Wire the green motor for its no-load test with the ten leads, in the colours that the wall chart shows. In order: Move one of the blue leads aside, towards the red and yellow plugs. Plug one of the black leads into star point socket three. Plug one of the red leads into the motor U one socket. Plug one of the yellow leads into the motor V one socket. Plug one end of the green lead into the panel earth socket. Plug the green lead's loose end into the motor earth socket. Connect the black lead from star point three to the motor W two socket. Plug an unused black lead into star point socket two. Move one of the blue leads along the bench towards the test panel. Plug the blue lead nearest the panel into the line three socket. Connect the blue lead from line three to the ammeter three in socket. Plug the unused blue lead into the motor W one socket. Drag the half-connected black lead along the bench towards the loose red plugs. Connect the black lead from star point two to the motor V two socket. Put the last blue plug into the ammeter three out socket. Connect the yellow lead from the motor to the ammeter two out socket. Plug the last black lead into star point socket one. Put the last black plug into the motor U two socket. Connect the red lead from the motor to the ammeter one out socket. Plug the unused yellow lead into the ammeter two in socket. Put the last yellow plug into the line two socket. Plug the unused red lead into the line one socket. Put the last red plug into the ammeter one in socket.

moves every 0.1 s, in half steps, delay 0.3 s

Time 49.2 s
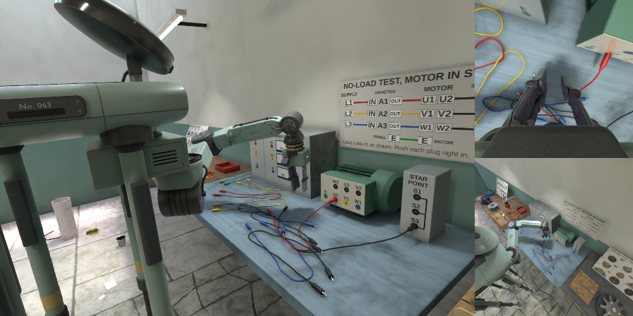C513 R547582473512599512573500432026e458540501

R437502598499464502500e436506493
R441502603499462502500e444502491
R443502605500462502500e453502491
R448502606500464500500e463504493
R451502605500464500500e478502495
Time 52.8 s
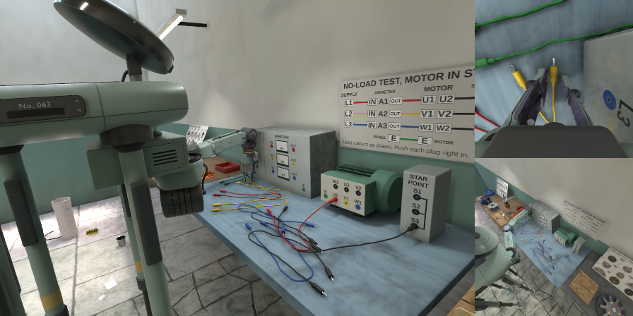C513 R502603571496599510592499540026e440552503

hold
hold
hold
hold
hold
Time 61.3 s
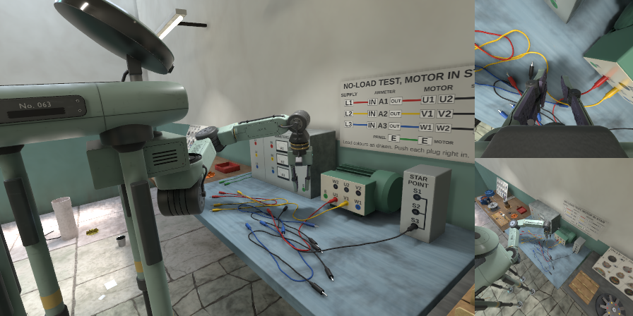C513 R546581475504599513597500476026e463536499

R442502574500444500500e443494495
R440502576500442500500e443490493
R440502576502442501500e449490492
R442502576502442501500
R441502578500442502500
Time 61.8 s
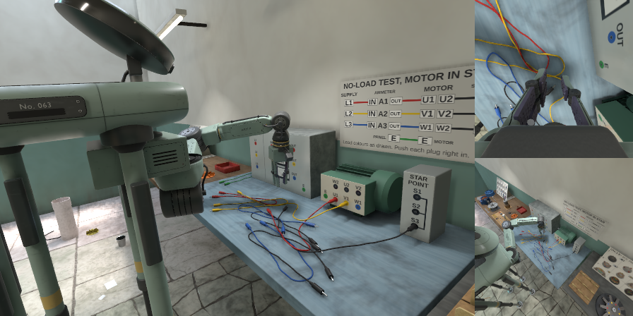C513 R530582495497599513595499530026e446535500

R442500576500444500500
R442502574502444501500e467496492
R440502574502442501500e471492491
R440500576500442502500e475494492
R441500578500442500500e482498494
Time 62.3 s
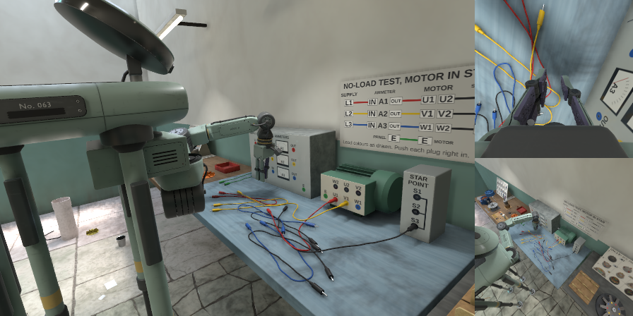C513 R516582514490599510569500572026e433535498

R440502576502442501500e487502497
R440502576502442501500e491502498
R440502576500444502500e496502499
R440502576500444502500e500504500
R440502576502442501500e507502502
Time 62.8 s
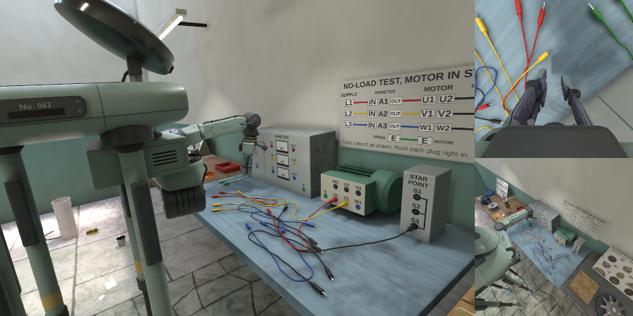C513 R500582535485599503521500598026e427534496

R442502574502444501500e512508505
R445502571500448500500e520508507
R452504563500452500500
R458510547502462501500
R466520531502474501500
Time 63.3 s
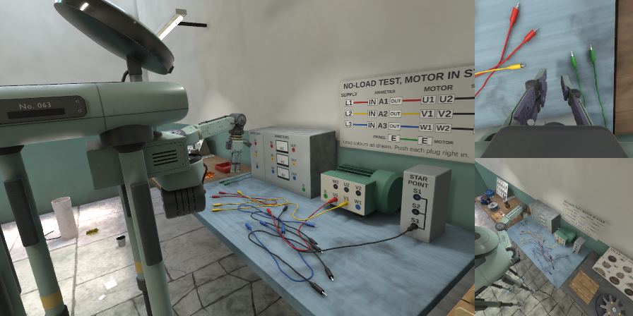C513 R482583558486599493462501592026e428535497

R479526513502488501500
R488526501
R495514495
R500504498
R502500500500500500500
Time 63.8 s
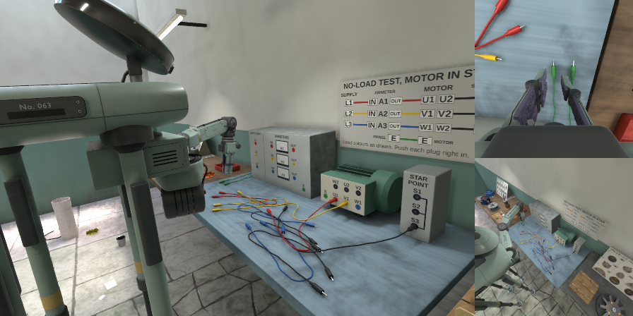C513 R472587568487599490439500579026e431539499

hold
R500500500
hold
R500502502
R505516505
R510532508500498500500
R515542509
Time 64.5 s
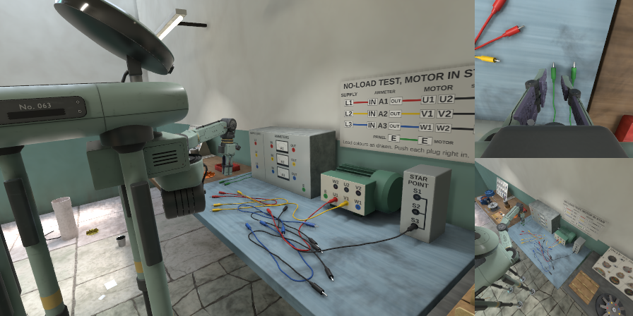C513 R472589567487599490439500579026e430540499

R514544507e512514507
R509536504
R503528503500498500500
R500522502
R500518502
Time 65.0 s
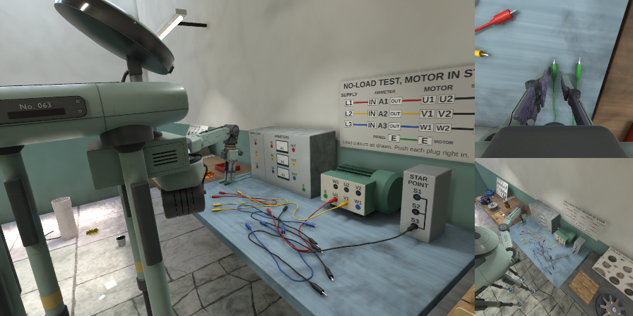C513 R475598569487599490439500579026e432543500

R502510500
hold
R500504500500500500474
hold
hold
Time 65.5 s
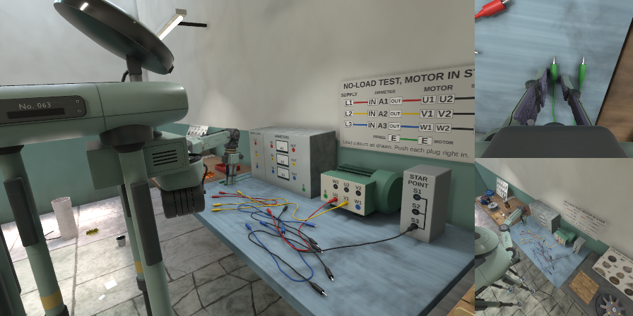C513 R475602569487599490438500578026e433546501

hold
hold
hold
hold
hold
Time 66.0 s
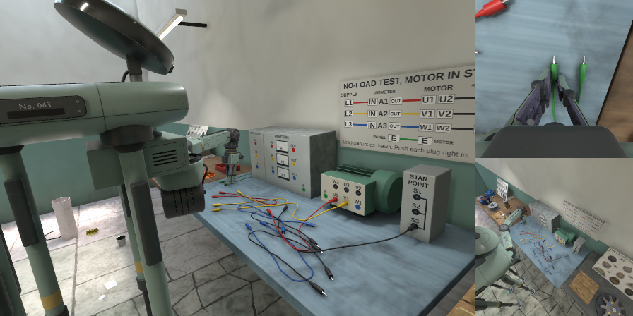C513 R475603569487599490438500578012e433546500

hold
hold
R506500492500512500500
R516496482500524500500
R528492471500536502500
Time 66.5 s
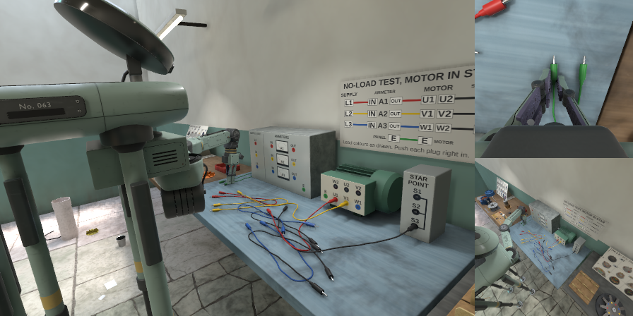C513 R475603569487599490438500578011e433546501

R533490465500544500500
R536488460500550500500e486484493
R537488458500552500500e488484495
R537488458498552500500e490488494
R536490460498550500500e495490497
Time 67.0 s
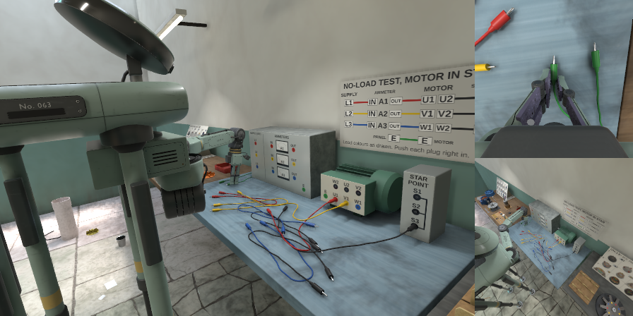C513 R480601563485599494460499592011e430545500

R538490460498550499500e495492497
R539488457498552499500e495492497
R537488458500552500500e495494497
R535488458500550500500e497492497
R535488458498550500500e500494498
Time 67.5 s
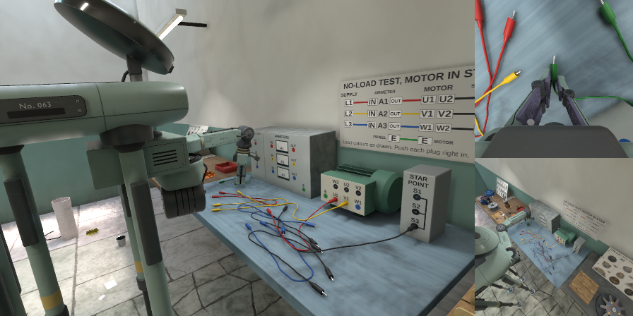C513 R492598551484599502513500599011e427541498

R535490458498552500500e502494500
R536490460500552500500e502496500
R538490460500552500500e502496500
R537488458498552500500e504498501
R537488458498552500500e504498501
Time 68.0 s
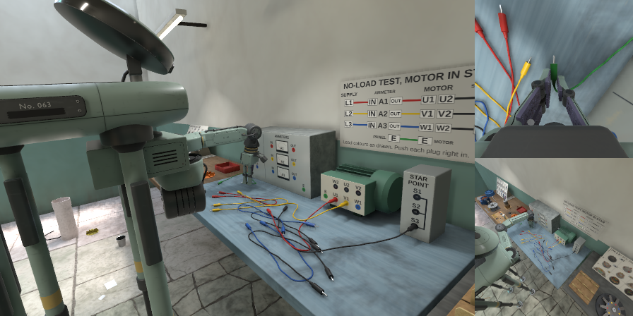C513 R500595541486599509554500584011e427539498

R536490460500550498500e504498501
R536490460500550500500e506496501
R530490464498544500500
R526492471498536500500
R518496479500526500500
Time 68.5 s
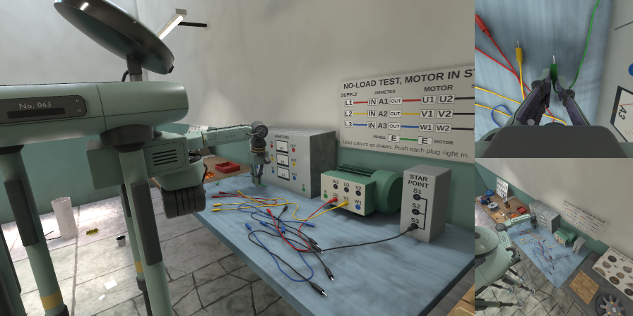C513 R511592528493599515590500544011e428538498

R511498487500516498500
R507498494500508498500
hold
hold
hold
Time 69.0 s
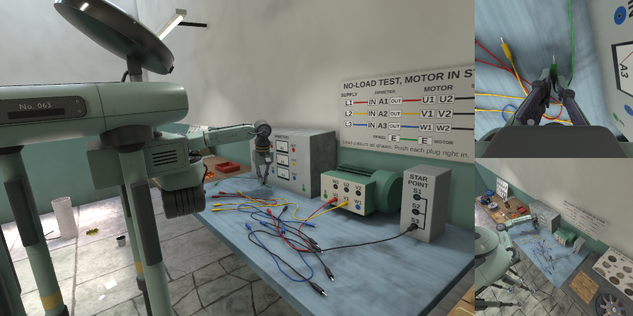C513 R516590522497599516598500520011e429539498

R506500492500512500500
R516500482500524500500
R525498469500536500500e513500503
R532498461500548500500e513500503
R537498458500554500500e516504504
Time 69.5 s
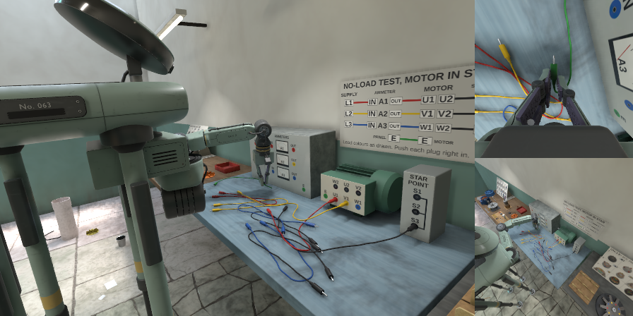C513 R517590522498599516599499516011e429539498

R541498457498556500500e522508507
R542496455498560500500e522510507
R540498455500558500500e522510507
R539498456500558500500e524510506
R539498457500558500500e526510506
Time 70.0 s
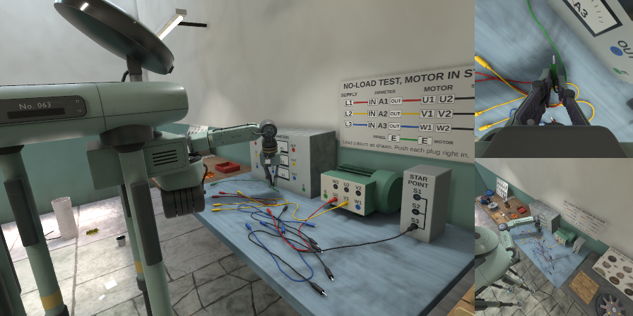C513 R527590510505599515594500466011e433540499

R538498460500552500500
R537500464500546498500
R536512481500534498500
R538526497500524500500
R531528507500512500500
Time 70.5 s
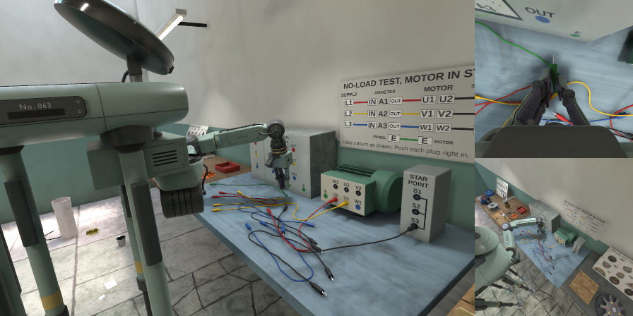C513 R538589499512599511564500423011e441543501

R521522509
R510510506
R502504501
hold
hold
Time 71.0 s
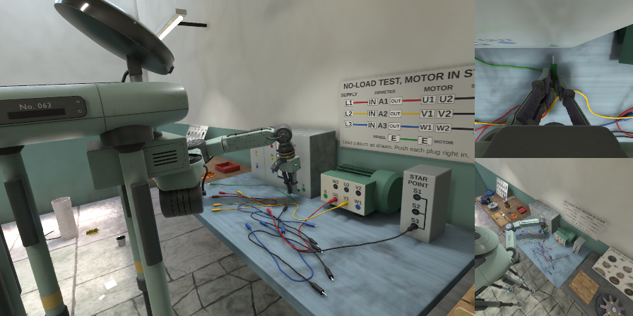C513 R546595498514599508552500414011e448547503

hold
R505502503
R508504506500502500500
R510504506
R510502506
R512500505e510494500
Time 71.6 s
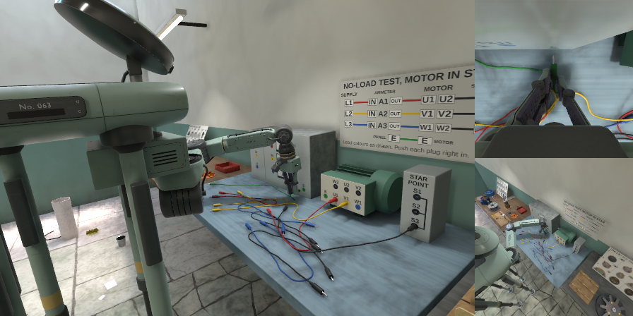C513 R546595499514599509552500414011e448548503

R512500507e512492499
R515498511
R517500510
R519500512
R517500512
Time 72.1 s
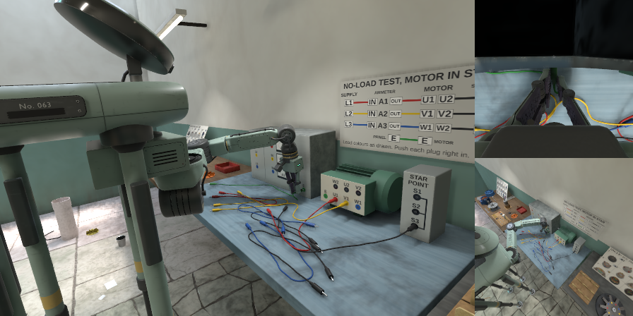C513 R549596500514599508551500414011e451547503

R515500509
hold
hold
R503500503
R498500499
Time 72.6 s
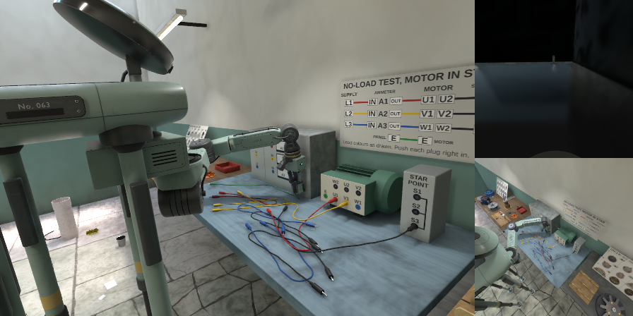C513 R552595502513599508551500414011e454547503

R498500499
R498500499
hold
hold
R498500499500500500515
hold
